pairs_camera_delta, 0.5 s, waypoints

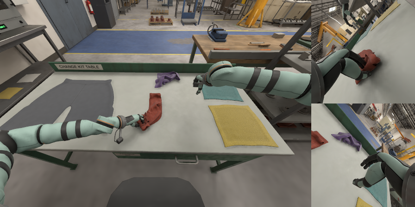R 225 -81 576, 0 59 81, 0 -81 59, 44, tips 12 11 104, 18 68 105, 3 68 105. L -89 116 598, 27 46 85, -74 66 -12, 16, tips 13 -25 104, 17 -53 106, 3 -54 105. Base. Head 0 42. Camera 750, 0 -65 -76

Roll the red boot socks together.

R: position x=+0 y=+0 z=+0 grip=+1 thumb thumb_x=+0 thumb_y=+0 thumb_z=+0 index index_x=+0 index_y=+0 index_z=+0 middle middle_x=+0 middle_y=-1 middle_z=+0 | L: position x=+5 y=-1 z=+5 grip=-16 thumb thumb_x=+0 thumb_y=-8 thumb_z=+0 index index_x=+0 index_y=+12 index_z=+0 middle middle_x=+0 middle_y=+10 middle_z=+0 | base forward=+0 left=+0 turn_left=+0.0 | head pan=-0.2 tilt=+0.0
